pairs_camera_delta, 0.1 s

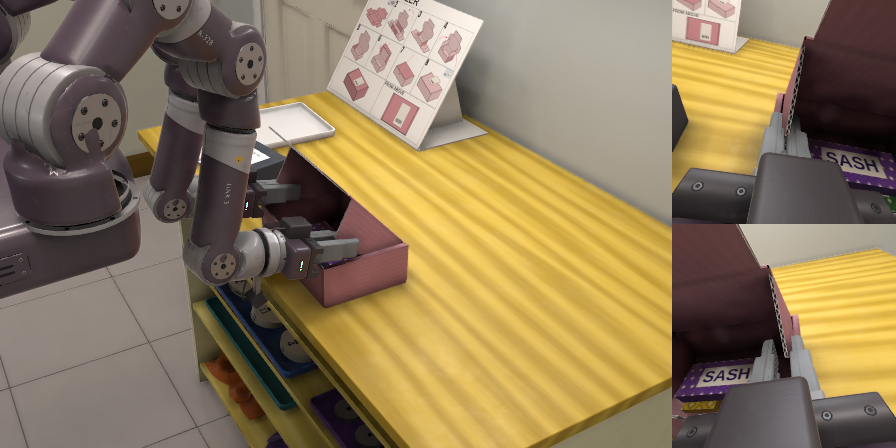R 14 31 1206, 82 -7 57, 54 43 -73, 17. L -77 -58 1366, 84 -7 53, 51 44 -74, 6. Base. Camera 737, -1 -86 -51

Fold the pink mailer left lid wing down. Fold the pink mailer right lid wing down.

R: position x=-21 y=+2 z=-24 rotation rx=-4.0 ry=-8.7 rz=-0.1 grip=-1 | L: position x=-1 y=+0 z=+0 rotation rx=+0.1 ry=+0.0 rz=-0.1 grip=-2 | base forward=+0 left=+0 turn_left=+0.0
